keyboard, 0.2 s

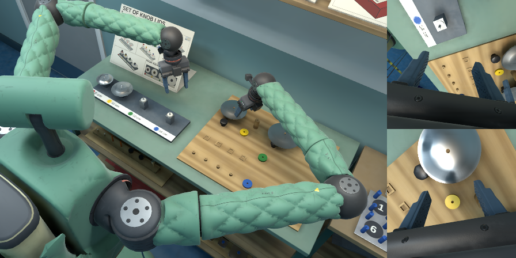R 257 1015 944, -17 96 24, 84 2 54, 70. L -33 909 964, 10 98 -16, 93 -4 36, 70. Base. Camera 1124, 3 77 64, 100 -4 0

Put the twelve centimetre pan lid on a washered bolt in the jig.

R> d9 f11 s1 i1 q2 L> d47 r1 s9 k1 q2
